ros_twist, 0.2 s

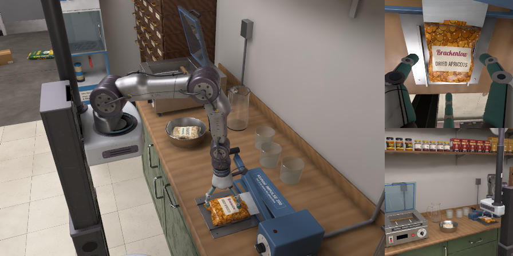R 390 -168 71, 9 -5 -99, -47 -88 0, 111, tips 0 -62 123, 54 31 123, -54 31 123. Camera 0 -934 939, 28 79 -55, 94 -33 0

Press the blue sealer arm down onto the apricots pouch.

twist: {linear: {x: -0.013, y: 0.053, z: 0.114}, angular: {x: -0.27, y: -0.36, z: 0.61}}
gripper: {position: 0.091}
thumb: {thumb_x: 0.000, thumb_y: 0.060, thumb_z: 0.000}
index: {index_x: -0.054, index_y: -0.035, index_z: 0.001}
middle: {middle_x: 0.059, middle_y: -0.036, middle_z: -0.001}
